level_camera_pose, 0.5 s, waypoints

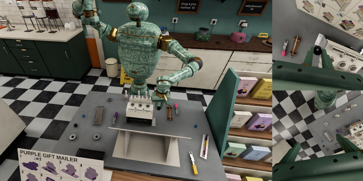R -299 308 945, 0 100 0, 92 0 -38, 110. L 158 663 592, -1 100 0, -100 -1 -4, 24. Base. Camera 858, 0 66 76, 100 -1 0
R425577486500600500592500462110 L540666398499600500400499496024 B500500500

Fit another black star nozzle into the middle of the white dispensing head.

L513665409500600501401500511019
